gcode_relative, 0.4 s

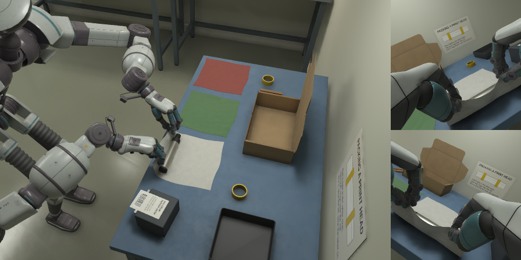R 721 -92 916, 33 20 -92, 93 12 35, 0, tips 31 58 149, 30 75 156, 5 68 155. L 721 65 920, 32 -21 -92, -93 11 -35, 0, tips 25 -58 150, 31 -74 156, 6 -68 154. Base. Camera 1096 -807 1939, -20 65 -74, 96 29 0

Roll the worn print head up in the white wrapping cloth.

T1 G91 G1 X12.4 Y-1.6 Z0.6 A0.2 B4.7 C0.0 S0.0
T2 G91 G1 X12.1 Y1.5 Z2.0 A0.1 B4.7 C-0.5 S0.0
